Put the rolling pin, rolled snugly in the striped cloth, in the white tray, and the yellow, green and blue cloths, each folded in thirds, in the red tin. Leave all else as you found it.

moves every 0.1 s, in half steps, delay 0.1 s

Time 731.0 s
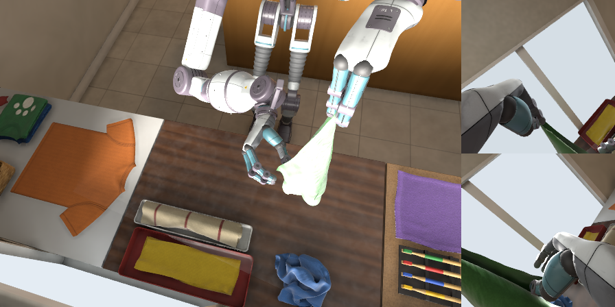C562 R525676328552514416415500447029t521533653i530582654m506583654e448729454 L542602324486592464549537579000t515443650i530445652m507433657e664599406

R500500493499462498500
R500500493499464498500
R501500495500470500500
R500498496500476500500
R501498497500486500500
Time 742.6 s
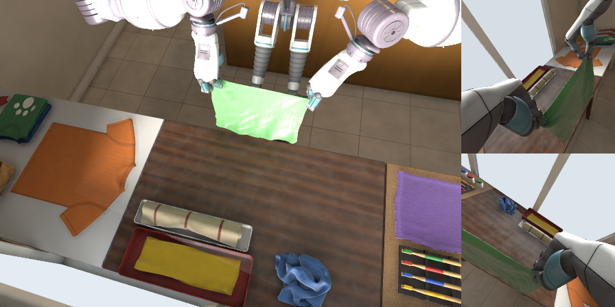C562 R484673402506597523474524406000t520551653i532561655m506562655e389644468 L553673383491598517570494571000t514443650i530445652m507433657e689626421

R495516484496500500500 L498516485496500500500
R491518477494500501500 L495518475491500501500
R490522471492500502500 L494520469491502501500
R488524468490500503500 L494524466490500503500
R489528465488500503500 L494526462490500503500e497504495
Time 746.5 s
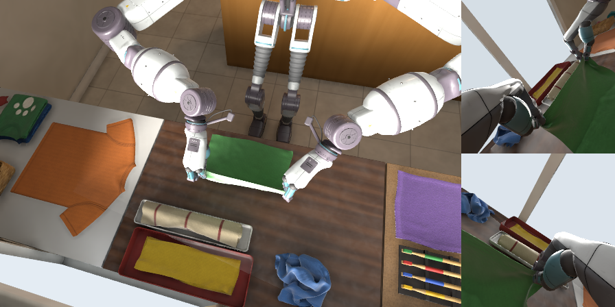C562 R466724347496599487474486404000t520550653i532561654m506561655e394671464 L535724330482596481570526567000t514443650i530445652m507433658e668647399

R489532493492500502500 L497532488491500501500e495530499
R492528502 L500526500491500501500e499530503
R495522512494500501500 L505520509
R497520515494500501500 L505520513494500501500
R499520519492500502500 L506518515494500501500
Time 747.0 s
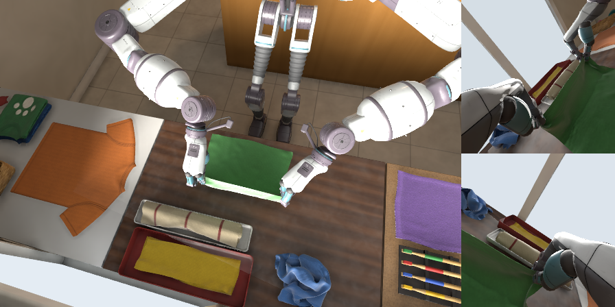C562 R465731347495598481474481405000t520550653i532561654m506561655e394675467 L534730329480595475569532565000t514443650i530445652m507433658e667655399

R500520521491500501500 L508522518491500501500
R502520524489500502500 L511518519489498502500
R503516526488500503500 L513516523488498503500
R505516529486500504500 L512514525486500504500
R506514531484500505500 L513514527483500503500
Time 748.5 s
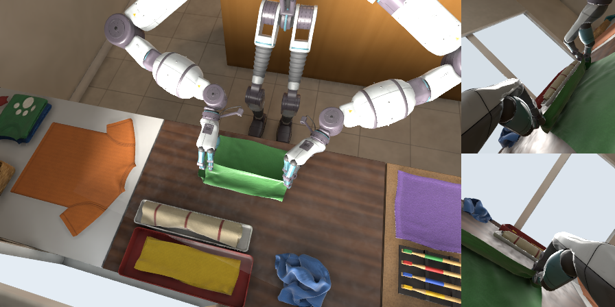C562 R470743365486584448478446419000t520549653i532560654m506561654e392691484 L539743348471578444564559549000t514443650i530445652m507433658e679681417

Ri497481491 L506508506
R499506505 L505506501496500500500
Rt505531487
hold
hold
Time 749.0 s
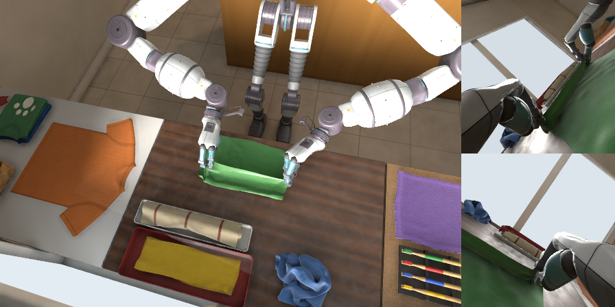C562 R470745367485582445478443421000t519550653i529561654m506561654e392694487 L539745350470575441563562547000t514443650i530445652m507433658e680684419

hold
R500504507498500501500 L506502506497498499500
R502506515495500503500 L508506514493498500500
R503508521492500502500 L511508519491500501500
R502506520492500502500 L510506517
R501506513 L509504511496500500500
hold
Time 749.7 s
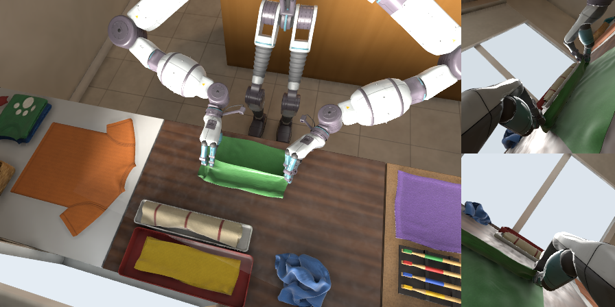C562 R471745370484579441478439424000t519550653i529561654m506561654e392696489 L540746353469572438563564544000t514442650i530445652m507433658e681686422

hold
hold
L504500495
Rt505526489i500484493m500494496 L504500495499498498500t509483493i499508496m500512493
Rt503503497i501505500m499511500 Lt508506500i501489502m499495497
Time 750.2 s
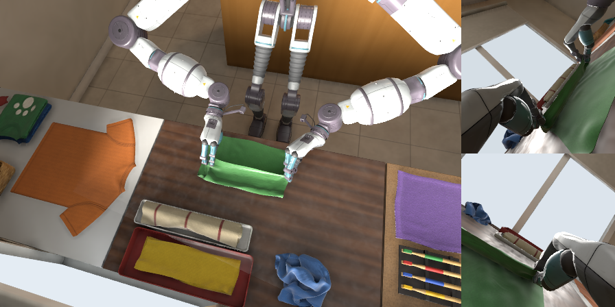C562 R471746371484579441479439424000t519550653i529561654m506561654e392696490 L540746354469572438562565543000t514442650i530445652m507433658e682687422

Rt503482500i501528502m500527501 Lt505527503i502466504m499476497
R498502501502498499500t501469501i499538501m500533502 L505502497502498499500t504535504i502460502m499470498
Rt500467501i498530499m501522500 Lt507541502i498464499m500477499
R503500501502500499500t499482500m500514499 L501500502502500499500t503521500i498483498m500489499
R503500501503500498500i499503499m500506499 L501498502503500498500t502508500i499494500
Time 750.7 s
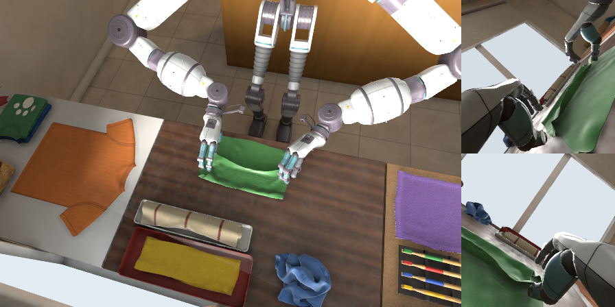C562 R471746371484579441479439423055t521520654i530597655m506593655e392695490 L541746354470572438562564545056t521480653i530404654m506403655e682687422

R501500502504500500500t500498500 Li500500501m500499500
R499500503504500500500 L501500502504498500500
R501500506506500499500t500498500 L500500507509498499500t500499500
R504498511511500496500e493484495 L500498512513494499500
R505498516516500495500 L502496515520490498500
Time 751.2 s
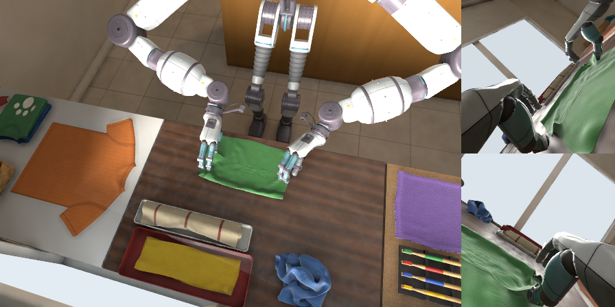C562 R471746372485582445478443421060t521518653i530598655m506598655e392695490 L541746355471576441562561548060t521482653i530402655m506402654e682685422

R503496521519500493500 L502496520525484499500
R503496526522500494500t500501500 L502494524528482500500e493482483
R504496528522500494500 L503494526530480499500
R505496525522500494500 L503494526529480497500
R504496523520500495500 L502496524526478497500
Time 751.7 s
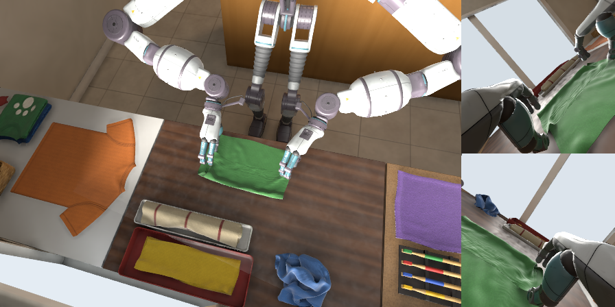C562 R472746379490592462476460412061t521518653i530598655m506598655e389689489 L543745362480588458553546571060t521482653i530402655m506402654e680682418

R504494523519500493500 L502496524526476497500
R502496524518500494500 L502494524525474495500
R501494525518500494500 L501492525523476496500
R501494530517500497500e490478499 L500494528522478494500
R503496533516500495500 L500496528520482495500e477498476
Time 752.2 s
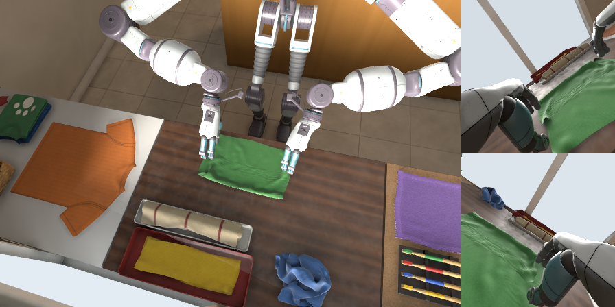C562 R473745385494597475474474407060t521518653i530598655m506598655e388686490 L544744368489595472539530587060t521482653i530402655m506402654e676682414

R506500538516500495500 L499500531519486493500
R507500544518500494500 L498502533519488493500
R507502549519500496500 L496504537519490493500
R506502550516500495500 L497502534518492494500
R508502546512500497500 L499504531516492495500
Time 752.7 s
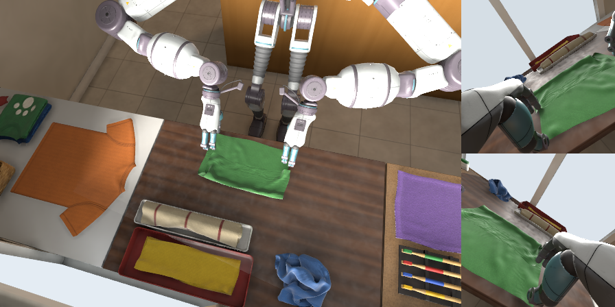C562 R475745397497599489474488404060t521518653i530598655m506598655e386682492 L544745377496599488530513595060t521482653i530402655m506402654e671683410

R506502538511500498500 L499504526511494496500
R505500525508500498500e497490502 L498502517507496496500
R502500511 L498500508
hold
hold
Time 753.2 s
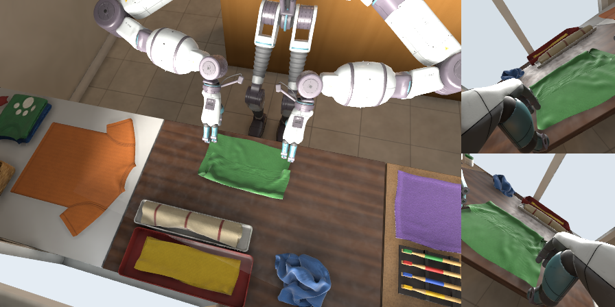C562 R476745404499600495474495404060t521518653i530598655m506598655e385681494 L543745382499600495527505596060t521482653i530402655m506402654e668685408

hold
R500506504504500500500 L499506498504500500500
R502512508506500499500 L499512498509500499500
R502516511508500498500 L500518496511500498500
R503518512506500499500 L501518497508500498500e494496494
R502518508 L500518500505500497500
